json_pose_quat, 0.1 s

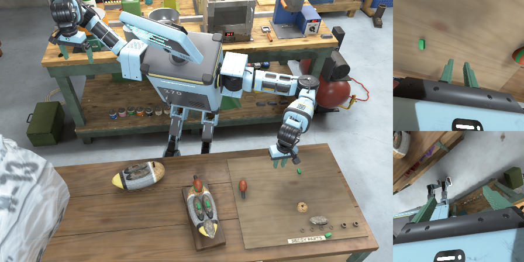R 308 -392 444, 0 0 -100, 0 -100 0, 110. L 367 529 78, 0 0 -100, 42 -91 0, 24. Base. Camera 1264 416 1221, -65 -19 -74, -27 96 -1
{"right": {"position": [0.308, -0.392, 0.444], "rotation": [0.001, -1.000, -0.001, 0.001], "gripper": 0.110}, "left": {"position": [0.367, 0.529, 0.078], "rotation": [0.000, 0.976, 0.218, -0.001], "gripper": 0.024}, "base": [0.000, 0.000, 0.000]}

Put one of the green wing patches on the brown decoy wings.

{"left": {"position": [0.348, 0.578, 0.071], "rotation": [0.000, 0.978, 0.209, -0.001]}}
